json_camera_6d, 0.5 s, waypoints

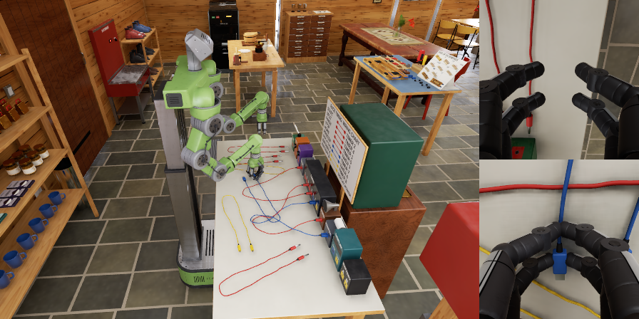R 98 105 1766, 3 83 56, -90 27 -35, 0, tips 18 -3 146, 18 6 147, -18 13 145, -18 -12 146. L 153 -197 2041, 2 82 57, -5 -57 82, 30, tips 18 23 147, 18 -23 147, -18 -23 147, -18 23 147. Base. Camera 1918, -3 -82 -57
{"right": {"position": [0.098, 0.105, 1.766], "rotation": [0.439, 0.492, -0.751, -0.898, 0.271, -0.348], "gripper": 0.000, "thumb": [0.018, -0.003, 0.146], "index": [0.018, 0.006, 0.147], "middle": [-0.018, 0.013, 0.145], "ring": [-0.018, -0.012, 0.146]}, "left": {"position": [0.153, -0.197, 2.041], "rotation": [-0.999, 0.046, -0.028, -0.049, -0.573, 0.818], "gripper": 0.030, "thumb": [0.018, 0.023, 0.147], "index": [0.018, -0.023, 0.147], "middle": [-0.018, -0.023, 0.147], "ring": [-0.018, 0.023, 0.147]}, "base": [0.000, 0.000, 0.000]}

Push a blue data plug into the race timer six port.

{"right": {"position": [0.098, 0.084, 1.748], "rotation": [0.420, 0.497, -0.759, -0.907, 0.258, -0.332], "gripper": 0.000, "thumb": [0.018, 0.034, 0.116], "index": [0.018, -0.044, 0.100], "middle": [-0.018, -0.036, 0.106], "ring": [-0.018, 0.036, 0.105]}, "left": {"position": [0.153, -0.197, 2.041], "rotation": [-0.999, 0.046, -0.028, -0.049, -0.573, 0.818], "gripper": 0.030, "thumb": [0.018, 0.023, 0.147], "index": [0.018, -0.023, 0.147], "middle": [-0.018, -0.023, 0.147], "ring": [-0.018, 0.023, 0.147]}, "base": [0.000, 0.000, 0.000]}
